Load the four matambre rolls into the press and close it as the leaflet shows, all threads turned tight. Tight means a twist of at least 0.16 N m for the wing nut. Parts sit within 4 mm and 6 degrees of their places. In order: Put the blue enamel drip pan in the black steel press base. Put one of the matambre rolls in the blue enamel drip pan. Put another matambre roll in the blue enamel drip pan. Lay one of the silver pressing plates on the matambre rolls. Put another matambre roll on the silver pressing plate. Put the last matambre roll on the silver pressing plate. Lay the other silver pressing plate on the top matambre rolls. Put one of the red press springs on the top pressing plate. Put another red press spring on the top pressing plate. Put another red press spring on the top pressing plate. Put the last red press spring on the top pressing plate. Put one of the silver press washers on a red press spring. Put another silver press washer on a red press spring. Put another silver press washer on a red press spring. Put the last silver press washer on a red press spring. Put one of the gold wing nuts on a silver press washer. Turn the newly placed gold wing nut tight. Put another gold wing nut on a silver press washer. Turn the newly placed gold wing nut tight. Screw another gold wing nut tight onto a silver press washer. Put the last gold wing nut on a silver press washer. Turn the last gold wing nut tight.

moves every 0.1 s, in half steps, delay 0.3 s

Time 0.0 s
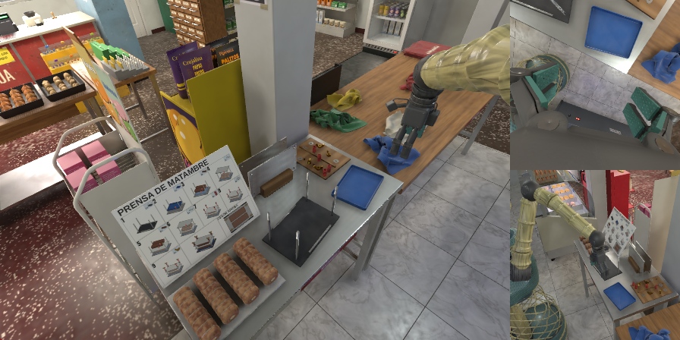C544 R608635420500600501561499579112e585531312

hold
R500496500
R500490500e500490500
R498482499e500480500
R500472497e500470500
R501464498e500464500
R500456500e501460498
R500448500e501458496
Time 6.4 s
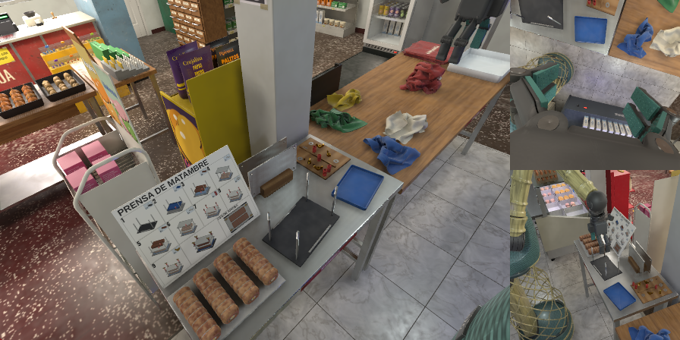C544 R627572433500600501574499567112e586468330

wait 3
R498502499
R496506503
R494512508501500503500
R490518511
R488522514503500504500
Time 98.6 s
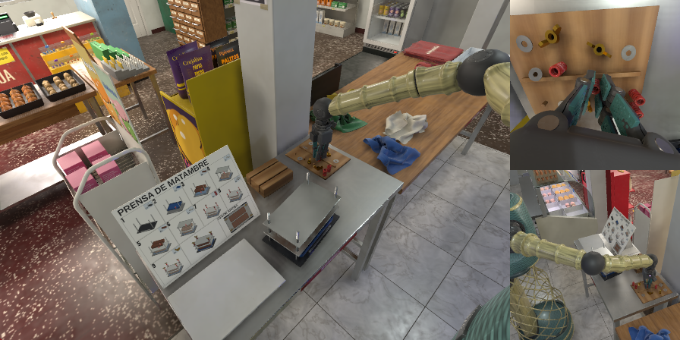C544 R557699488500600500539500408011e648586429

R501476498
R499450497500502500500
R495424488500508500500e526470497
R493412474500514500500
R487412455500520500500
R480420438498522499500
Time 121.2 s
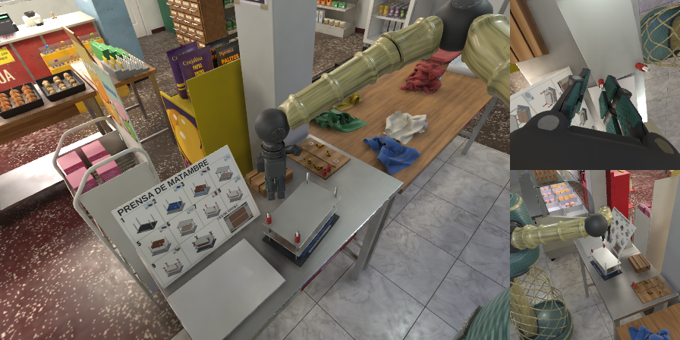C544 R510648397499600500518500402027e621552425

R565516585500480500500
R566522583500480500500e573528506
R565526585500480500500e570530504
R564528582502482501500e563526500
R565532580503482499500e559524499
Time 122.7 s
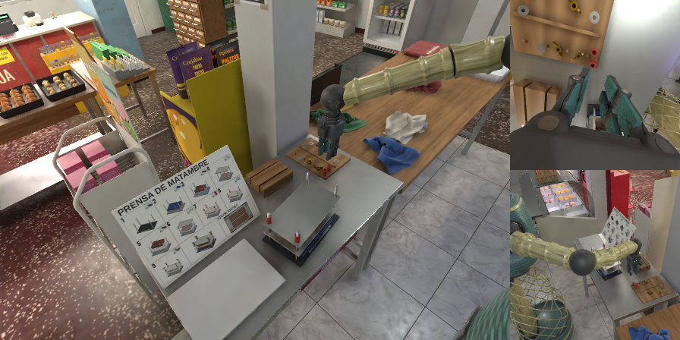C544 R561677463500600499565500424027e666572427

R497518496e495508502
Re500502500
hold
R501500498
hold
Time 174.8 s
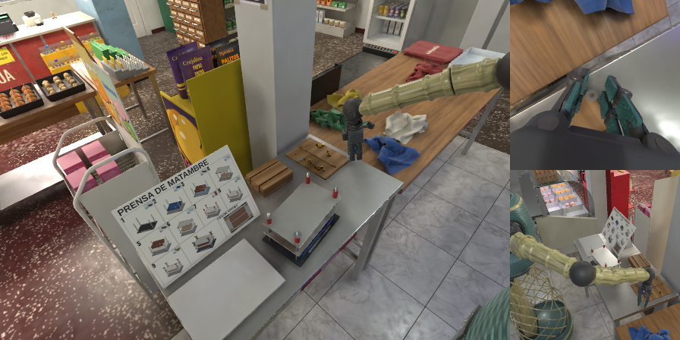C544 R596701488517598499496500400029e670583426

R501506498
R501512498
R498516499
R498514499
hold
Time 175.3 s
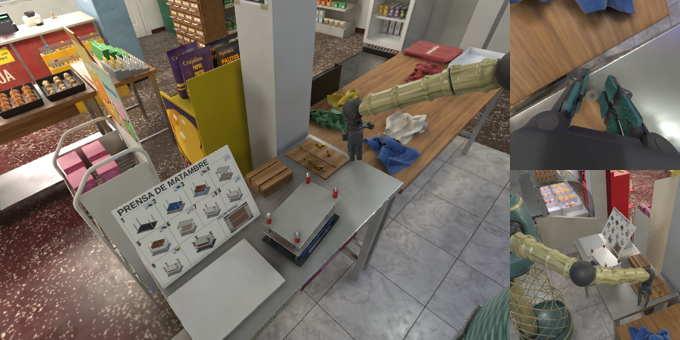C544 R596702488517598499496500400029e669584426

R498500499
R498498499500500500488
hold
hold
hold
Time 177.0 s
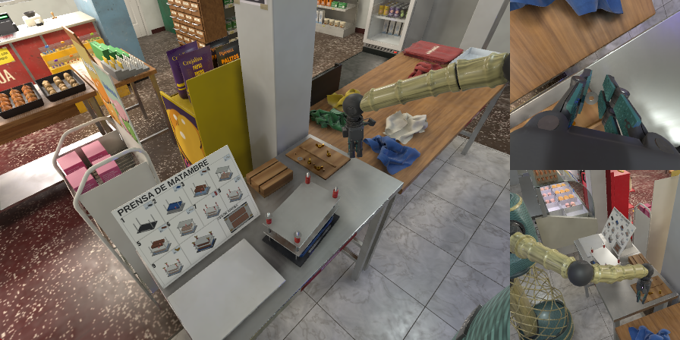C544 R594691482517598499490501400022e674577425

R459452408498524499500
R459456409498524499500
R459456408498526499500
R459456408497526501500
R459456408497524501500
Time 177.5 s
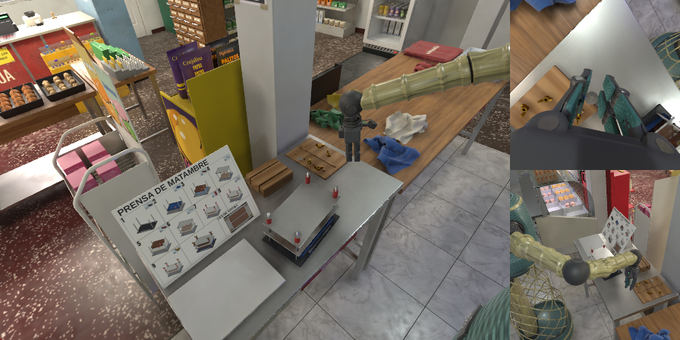C544 R583677458517598496470501405022e678572424

R459458408498524499500
R458460407498524499500
R457462404498524499500e480488503
R458464402500522500500
R460470406497520501500
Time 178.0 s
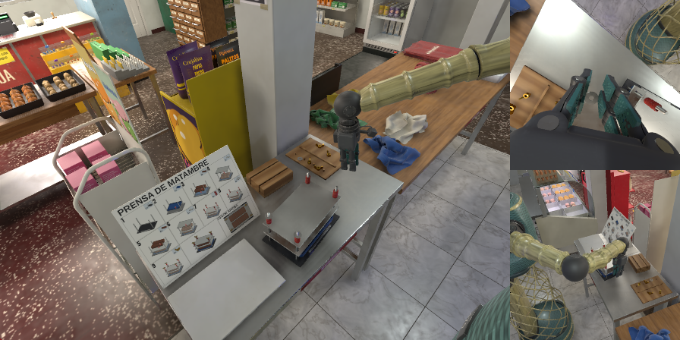C544 R573666433515598492449500414022e675566424

R464484421497516501500
R471500438498512499500
R484516465
R495524488499502502500
R499518497499502502500
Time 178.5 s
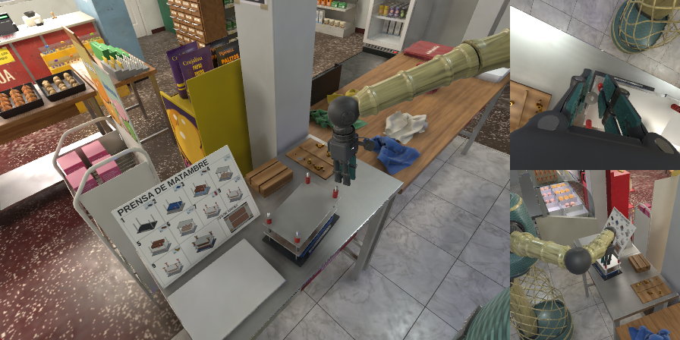C544 R562659409513599489434500425022e668563425

R500506500
hold
hold
hold
hold
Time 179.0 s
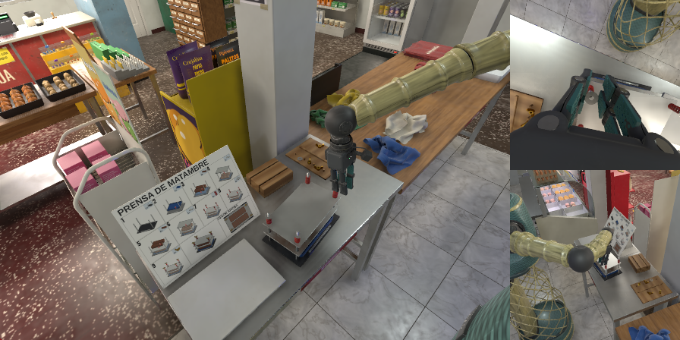C544 R561663407513598488433500426022e666564425

R502502501
R502504501
R503508499
R501508498
R500510500
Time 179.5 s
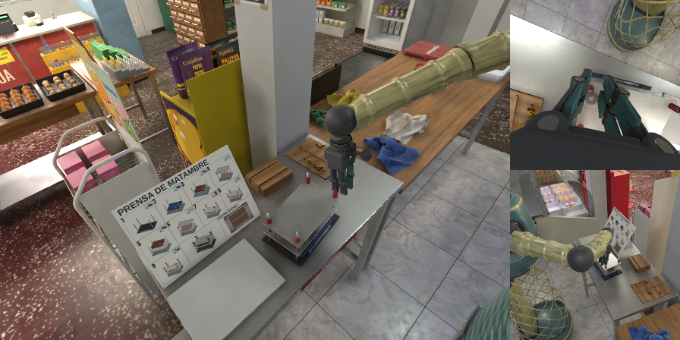C544 R561663407513598488433500426022e666564425

R500510500
R498510499
R498508499
R501508498e502510501
R501510498
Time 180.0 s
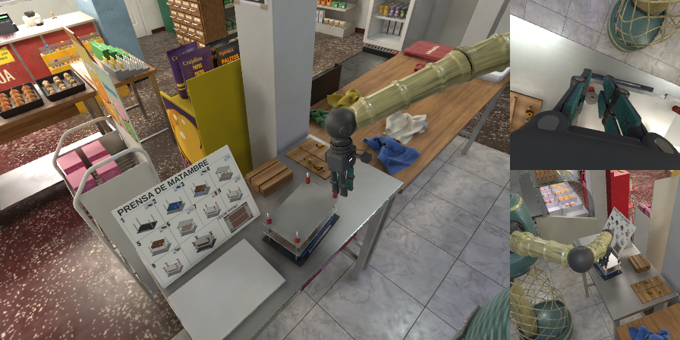C544 R562666407513598488433500426022e666565426

R501510498
R498508499
R498506499
hold
hold
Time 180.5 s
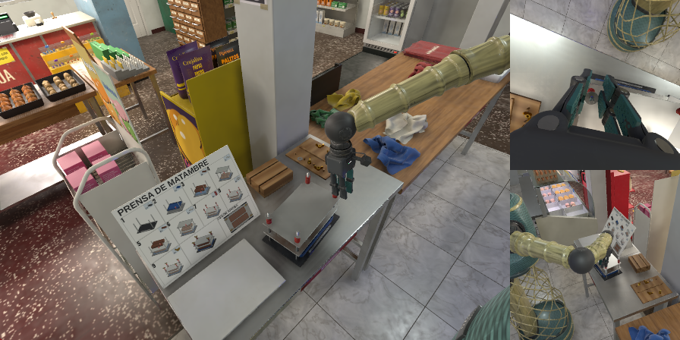C544 R562668407513598488433500426022e666567426

R501500498500500500510
R498500499500500500509
R498500499
hold
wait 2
R500496500
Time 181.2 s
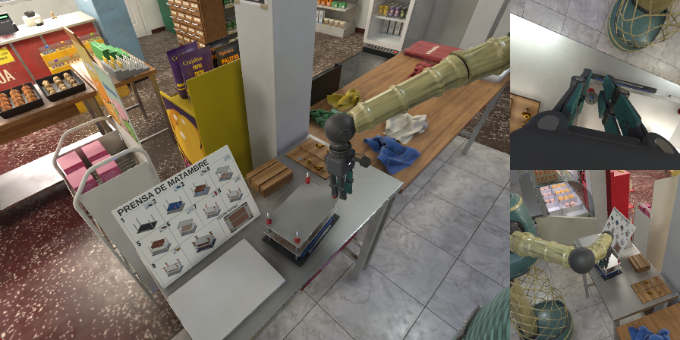C544 R561669407513598488433500426022e665567426

R500476500500496500500
R497456505499492497500
R492452529497484496500
R485462555497472496500
R482480571496466494500
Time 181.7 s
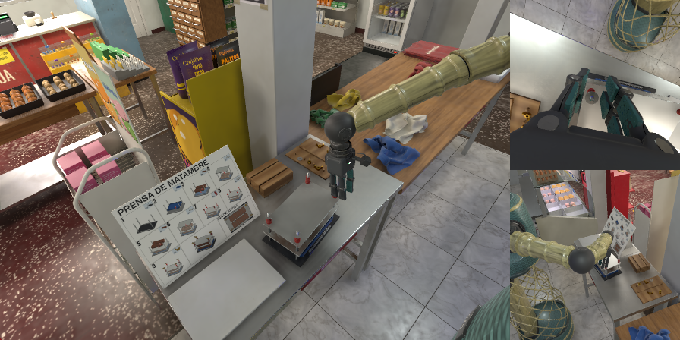C544 R562666407513598488434500425031e666565426

R481498578496464494500
R482510576496464494500e458506508
R484512571499464493500e458510508
R485514569499464493500
R484518566499462493500
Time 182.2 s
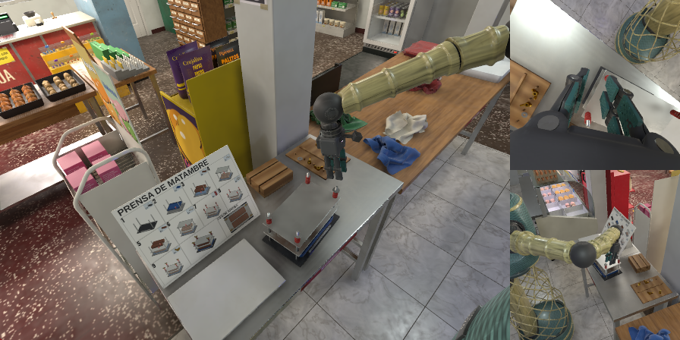C544 R558659424521597489458499409031e658563427

R485520564501462494500
R485518564501464494500
R486518563502464492500
R486520563502464492468
R484522562504462493500
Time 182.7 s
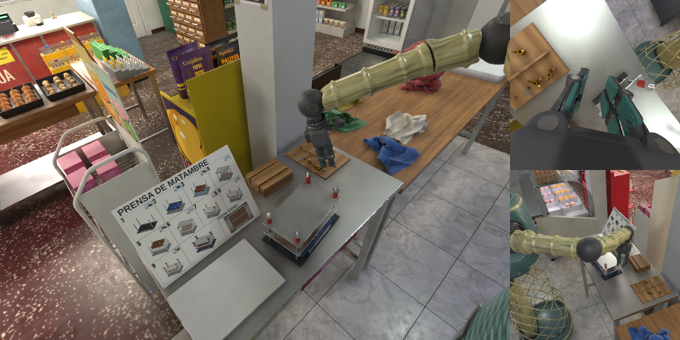C544 R553664443530595497492499400031e646564428

R484522562503462495500
R484522562503464495500
R486522563505462494500
R486522563505462494500
R485524564505462494500e473518500
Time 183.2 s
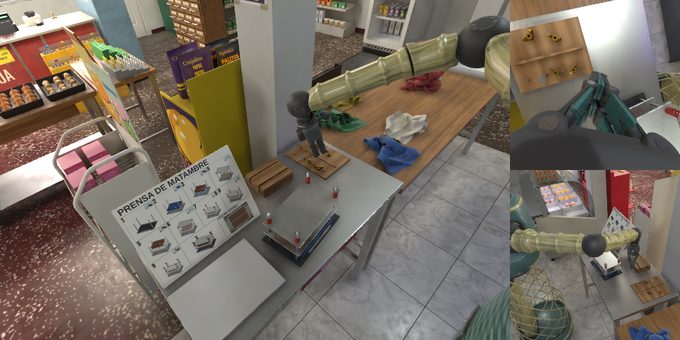C544 R549669461536593509526499403000e634567429

R484526566505464494500
R483528568505464494500
R483528570506462496500
R482532571506462496500
R483538572508464497500
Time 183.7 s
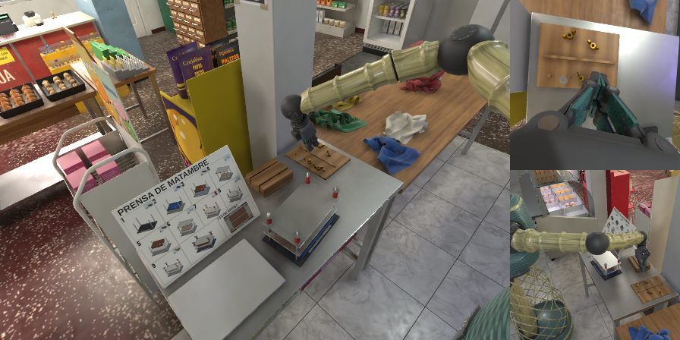C544 R545676479536590524557499418000e625571429

R483544568508466497500
R489548544505476498500
R493544519504486500500
R498526504
R500506500502498501500
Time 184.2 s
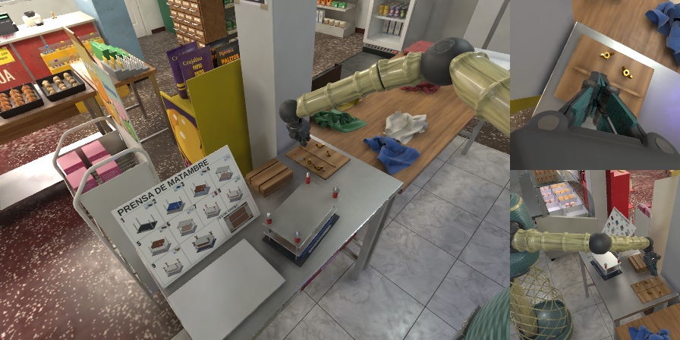C544 R541686498530587539580499441000e618579428

hold
hold
R492504489500498500500
R486508479500496500500
R482522473500496500500
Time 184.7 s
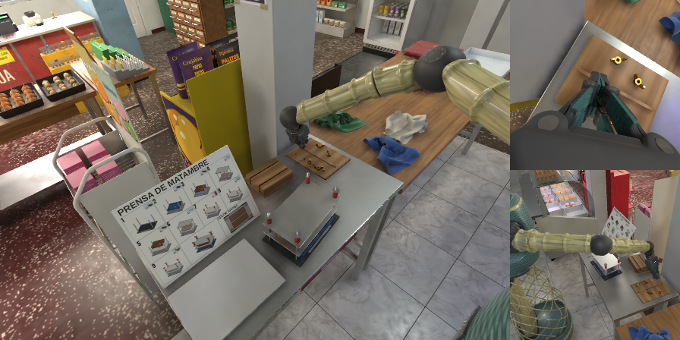C544 R540691499528587541583500444000e617581428

R484536474500496500500
R488542483500496500500
R494534495
R500524500
R502516501
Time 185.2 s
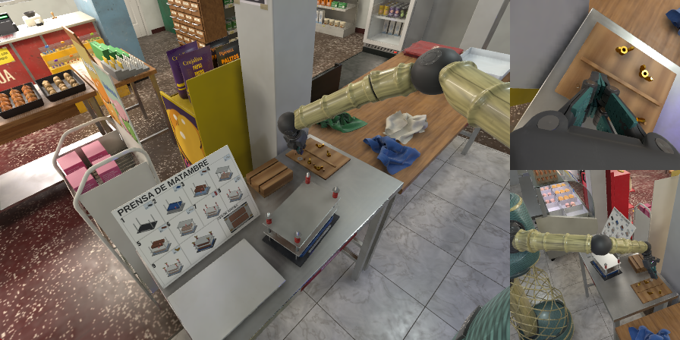C544 R537697494527587542585500447000e614584427

R507514513500506500500
R514514525500514500500
R525514526501518498500
R537514519501516498500
R544514507501516498500
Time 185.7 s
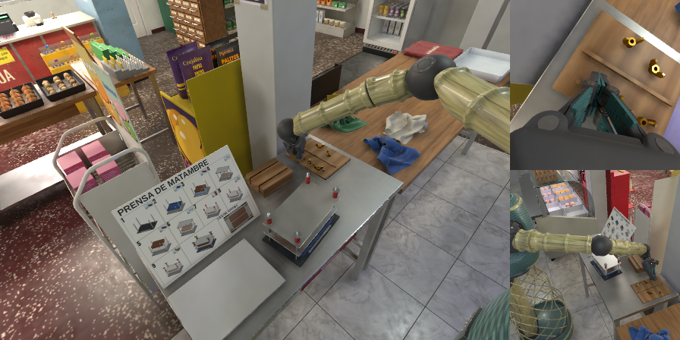C544 R537701495527587542583500445000e612587427

R548514498501516498500e527508505
R545514491501518498500
R541514485499520497500
R536512478500524496500
R534512472500528496500
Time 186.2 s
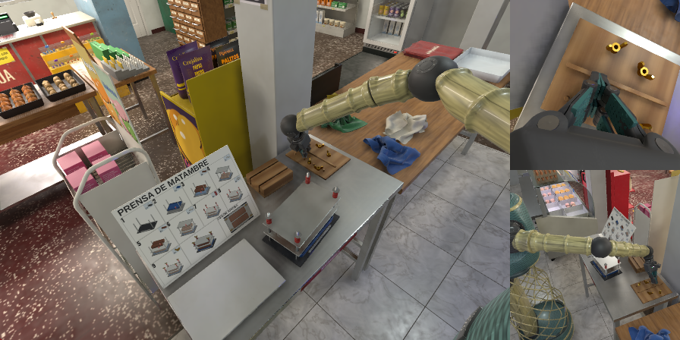C544 R545701497533587537574501432000e617587428

R528512472499532497500
R523512473499534497500
R519512476499536497500
R517512475499536497500
R516512477496536498500
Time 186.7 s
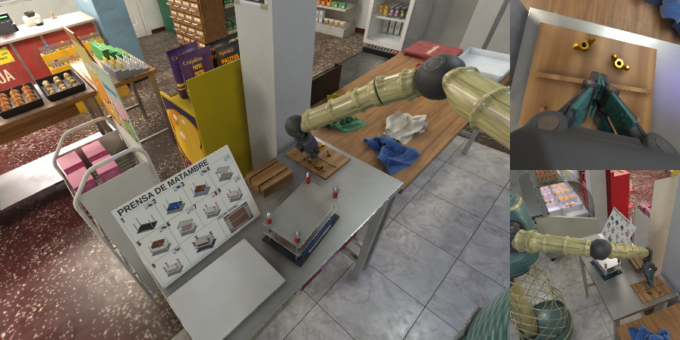C544 R553701491541587528554501416000e619587428

R516512477496536498500
R515512479499536497500
R514512480499536497500
R514512480499536497500
R517510480499536497500
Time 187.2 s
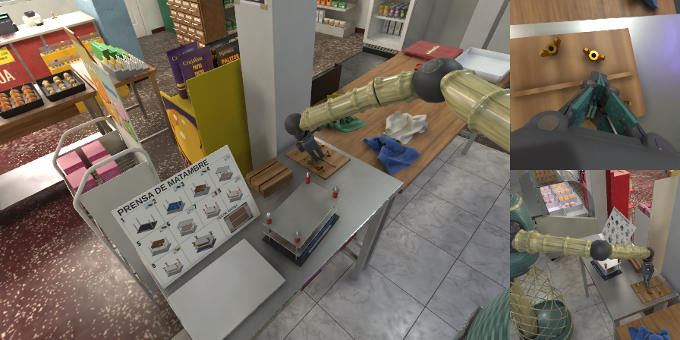C544 R556701486548587512523501403000e619589428

R517510480499536497500
R516512481496536498500
R516512481496536498500
R516510481499536497500
R516510481499538497500
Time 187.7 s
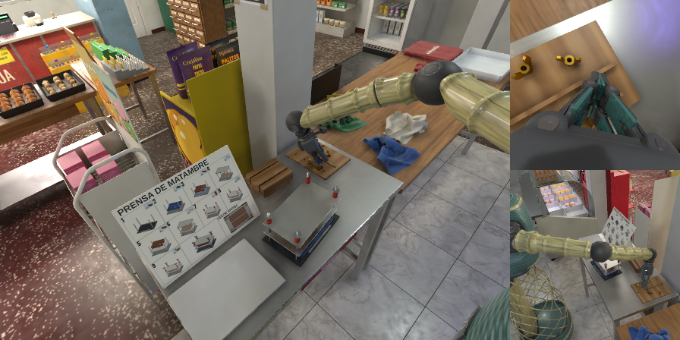C544 R559701481549587496489501401000e620591428

R516510481497538496500
R516510481497536496500
R514512480498536499500
R514510480498536499500
R517510480499536497500e531514500
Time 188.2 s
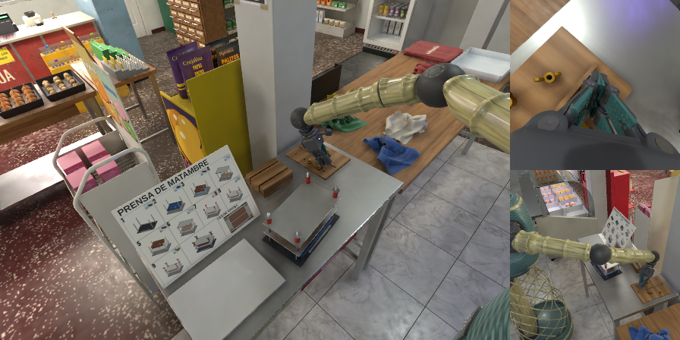C544 R562701477545587479456500410000e623593428

R515510479499536497500
R514510476498536499500
R514510473496536498500
R511510470496538498500
R506510467498536499500
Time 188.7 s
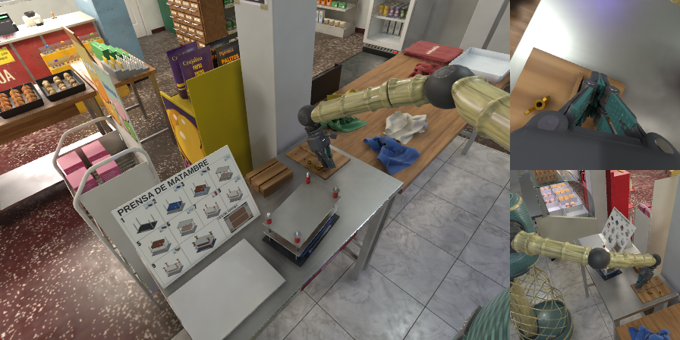C544 R565701473535587466429501429000e632594429

R501510467498536499500
R493510470496532498500
R490510475496526500500
R493510483497516501500
R498510490
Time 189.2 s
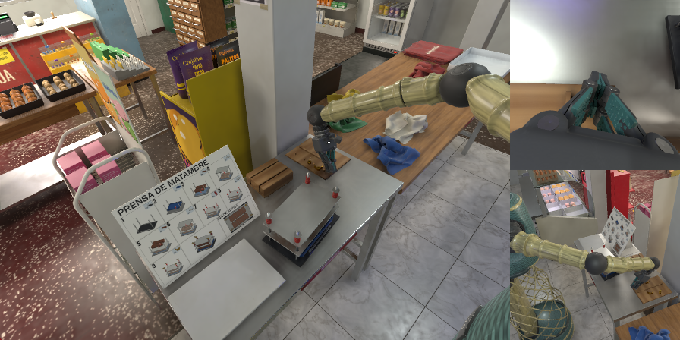C544 R566701466521587456410501457000e641594429

hold
hold
R495508488496508498500
R488510483498518499500
R485510481498524499500
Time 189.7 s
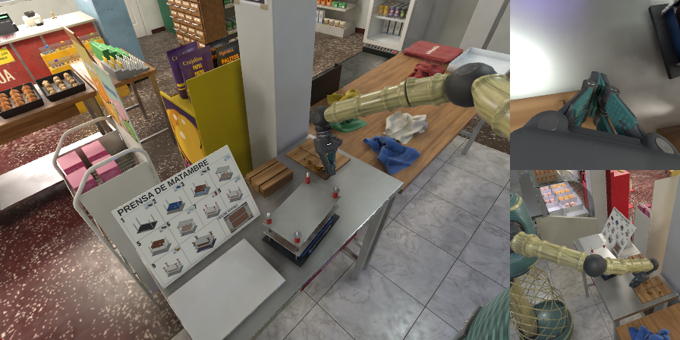C544 R565701464517587454406500466000e642594429

R484510478497528501500
R483510476497530501500
R485512477497530501500
R487510478497528501500
R491508478497522501500
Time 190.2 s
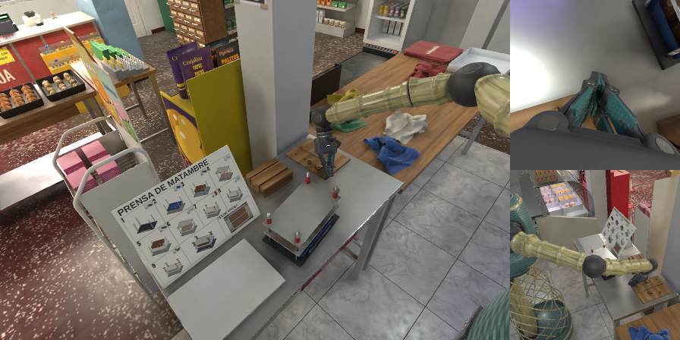C544 R562701460508587452401501485000e646594429

R495502484497512501500
R497494492
R502490496
R504488500500500500529
hold
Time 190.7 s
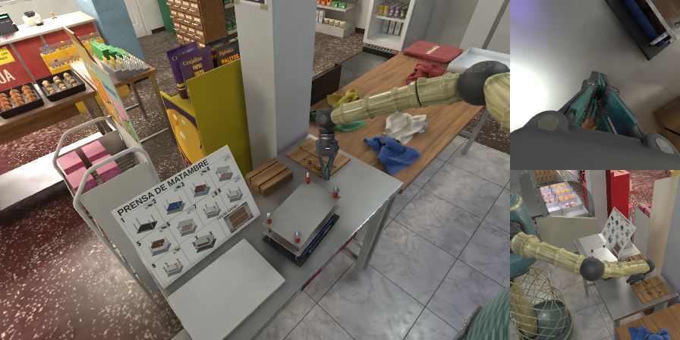C544 R559701456498587451400500504000e651593429

R500496500
hold
hold
hold
hold
